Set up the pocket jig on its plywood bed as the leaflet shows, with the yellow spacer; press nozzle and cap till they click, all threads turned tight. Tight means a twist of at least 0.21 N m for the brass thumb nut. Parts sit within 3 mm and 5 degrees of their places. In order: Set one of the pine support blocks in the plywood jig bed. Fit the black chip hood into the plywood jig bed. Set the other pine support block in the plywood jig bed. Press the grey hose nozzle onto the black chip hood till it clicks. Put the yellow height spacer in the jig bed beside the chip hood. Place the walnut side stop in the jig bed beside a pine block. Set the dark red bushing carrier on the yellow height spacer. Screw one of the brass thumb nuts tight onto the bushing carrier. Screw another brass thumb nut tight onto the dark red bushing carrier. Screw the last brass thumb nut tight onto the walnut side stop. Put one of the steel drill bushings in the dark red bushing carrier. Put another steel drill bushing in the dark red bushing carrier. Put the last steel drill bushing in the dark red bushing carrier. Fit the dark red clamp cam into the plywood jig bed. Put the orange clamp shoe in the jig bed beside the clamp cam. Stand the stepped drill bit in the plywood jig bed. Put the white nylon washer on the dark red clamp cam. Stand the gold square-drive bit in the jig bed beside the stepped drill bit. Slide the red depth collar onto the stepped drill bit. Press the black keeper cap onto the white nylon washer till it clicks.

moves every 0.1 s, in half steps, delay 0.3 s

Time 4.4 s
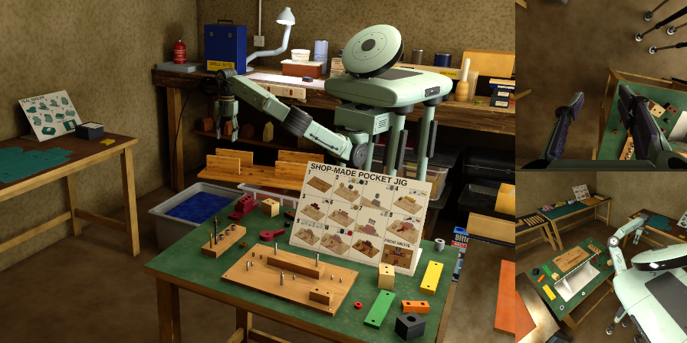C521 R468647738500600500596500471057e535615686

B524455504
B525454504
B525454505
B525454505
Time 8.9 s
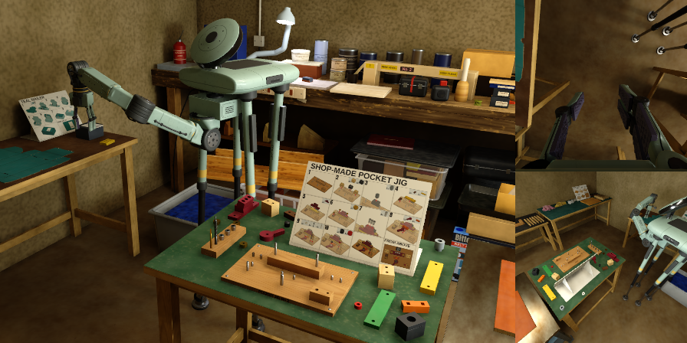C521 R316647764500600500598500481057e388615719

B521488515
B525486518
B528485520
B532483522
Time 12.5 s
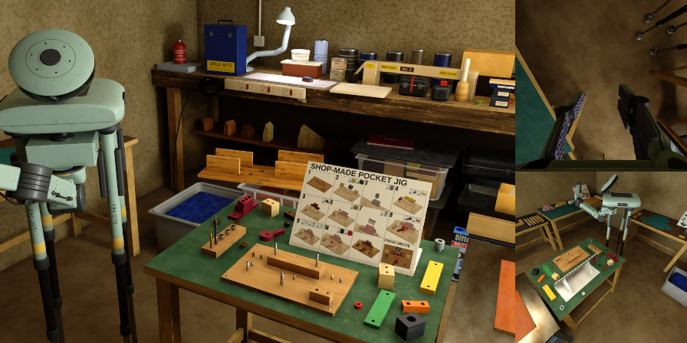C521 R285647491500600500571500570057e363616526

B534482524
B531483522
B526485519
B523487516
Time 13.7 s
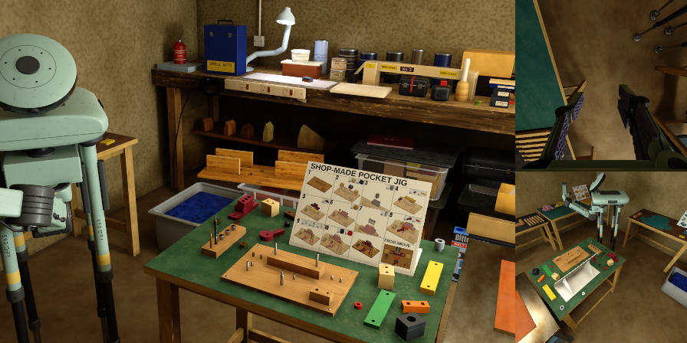C521 R304647451500600500560500580057e376616497

B503497505
B505495510
B507492516
B509489521
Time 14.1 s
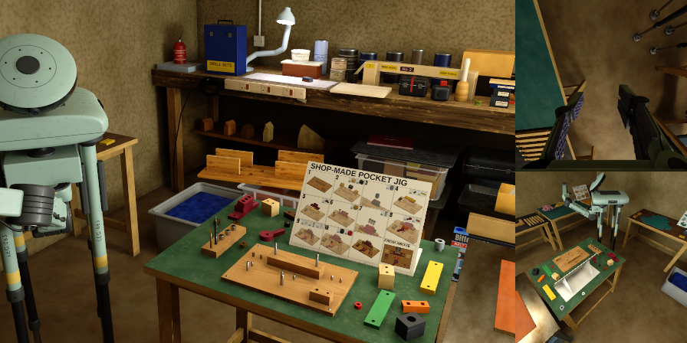C521 R305647450500600500559500581057e376615497

B511486526
B514484532
B517481536
B519479541
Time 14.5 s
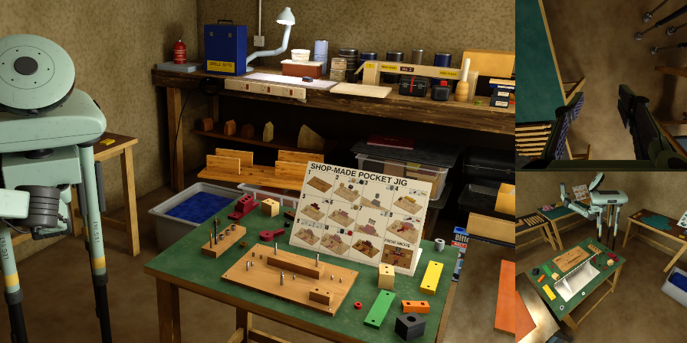C521 R312647445500600500554501584057e381615495

B520477546
B522475550
B525473554
B527471558
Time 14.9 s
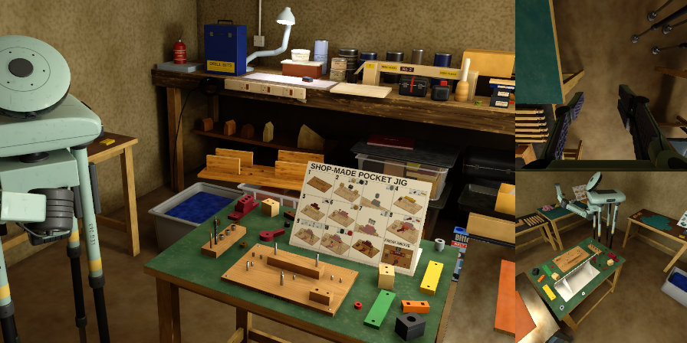C521 R330647433500600500544500590057e392615491

B529469563
B530467565
B532465570
B533465571
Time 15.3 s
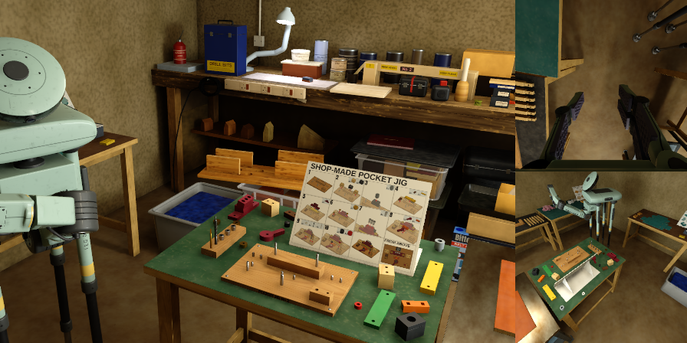C521 R360647419500600500525500597057e407616489

B535463575
B536462577
B537461579
B538460581
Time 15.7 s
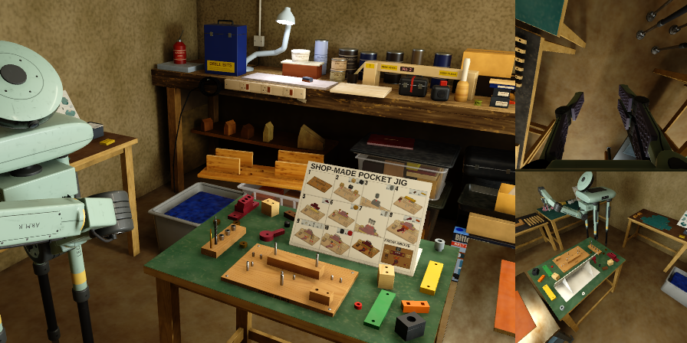C521 R392647411500600500506500600057e427615489

B539460582
B539460583
B539459584
B540458585
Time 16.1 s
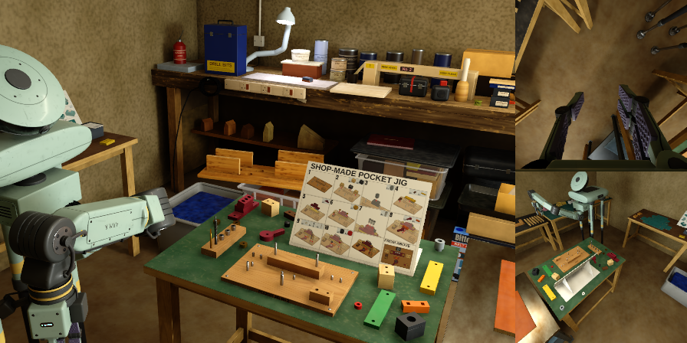C521 R433647410500600500482500598057e449616494

B540459584
B539459584
B539460583
B538460582
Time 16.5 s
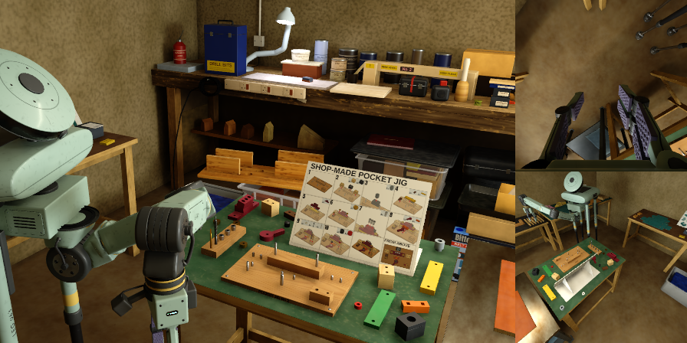C521 R475647420500600500458500591057e469616505

B537460580
B537461579
B536463576
B535464574
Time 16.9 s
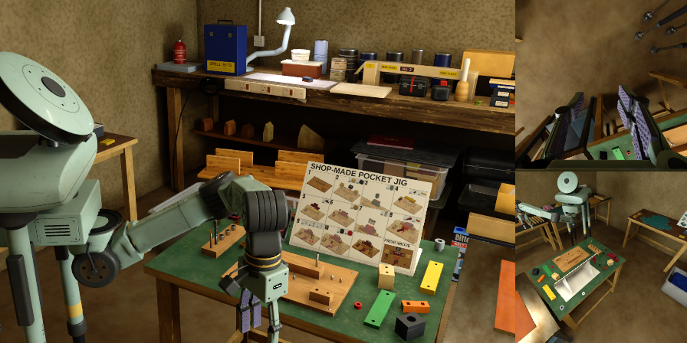C521 R513647440500600500437500577057e486616521

B534464573
B532465569
B530467565
B528469563
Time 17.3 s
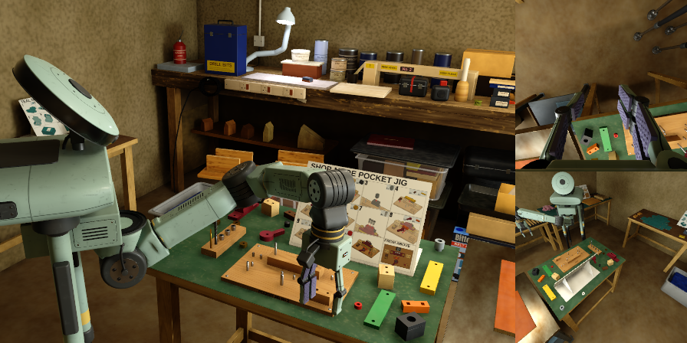C521 R542647465500600500421500561057e497616538

B526471559
B525473555
B523475550
B520477544
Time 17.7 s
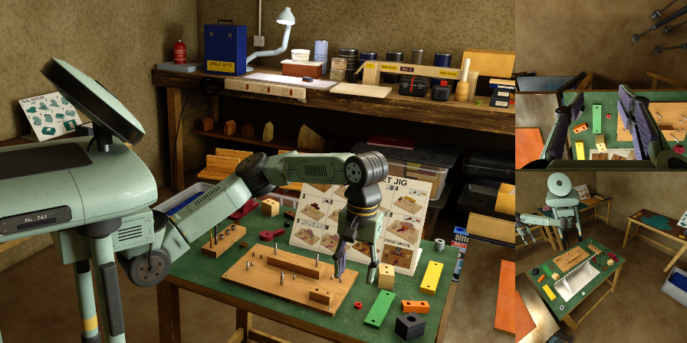C521 R561647491500600500411500545057e504616554

B518479540
B516482536
B514484532
B511487526
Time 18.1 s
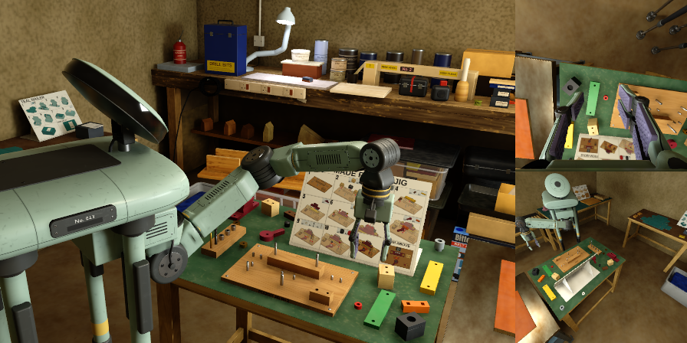C521 R573647514500600500405500531057e507616566

B509489521
B507492515
B505495510
B502498505
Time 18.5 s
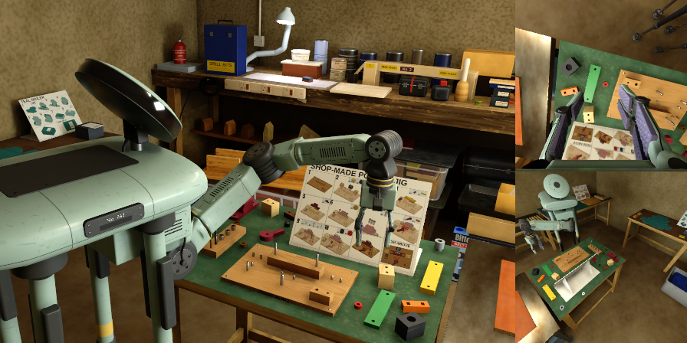C521 R577647525500600500403500524057e507616574

hold
hold
hold
hold
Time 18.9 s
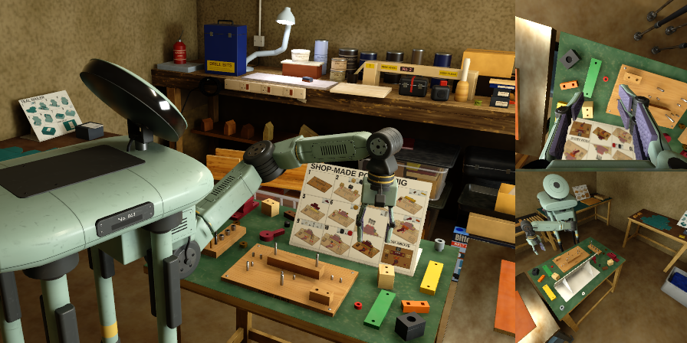C521 R578647528500600500403500522057e507616576

R512516518
R523534537
R537552556
R543562565
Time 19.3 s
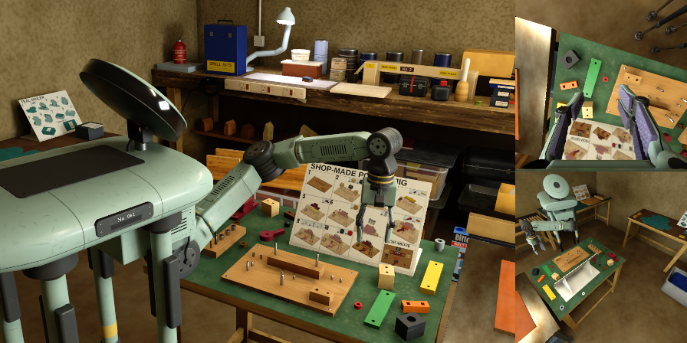C521 R579648530501600500403500522057e507616576

R546568573500498500500
R548568574
R548568574
R547568571
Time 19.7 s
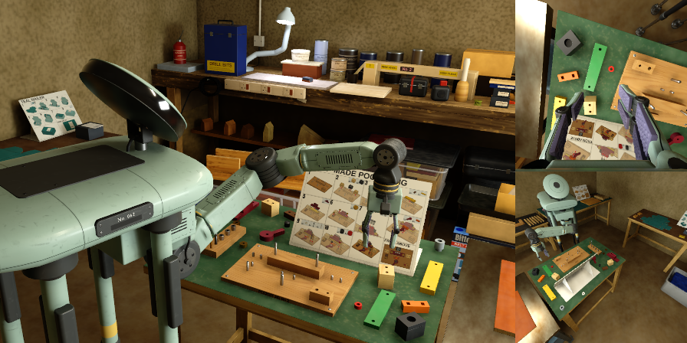C521 R588661543500600500402500522057e509624580

R545570570
R542570562
R528564541503498499500
R515554520
